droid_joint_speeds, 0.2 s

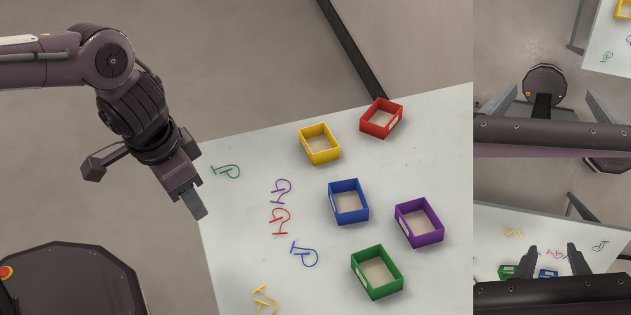R joints 20 118 -31 121 -55 15 106, 380 -449 146, 22 5 -97, -18 98 1, 47. L joints 156 -6 -135 95 -27 61 -159, 440 -50 298, 0 0 -100, 0 -100 0, 110. Torso joints 735. Camera 299 -1149 887, 16 70 -69, 94 -32 -10

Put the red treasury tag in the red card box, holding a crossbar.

[-0.15, -0.32, -0.16, -0.12, 0.48, -0.46, -0.59, 0.69, -0.01, -0.01, -0.01, -0.01, 0.00, 0.00, 0.00, 0.00, 0.000]
